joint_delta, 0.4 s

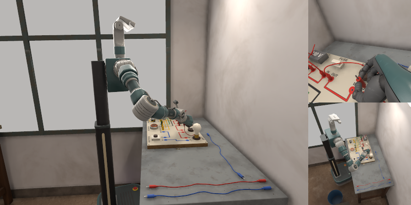R joints 11 61 -44 109 55 -17 56, 466 -135 890, 4 72 -69, 100 -6 0, 1, tips 18 34 106, 19 55 108, 6 45 63, -10 43 56, -22 42 50. Torso joints 789. Base. Camera -75 -1246 1323, 27 94 -22, 96 -28 -2

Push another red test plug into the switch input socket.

R527459440457564571457499t501512494i502489493m500500500r500500500l500500500 B500500500
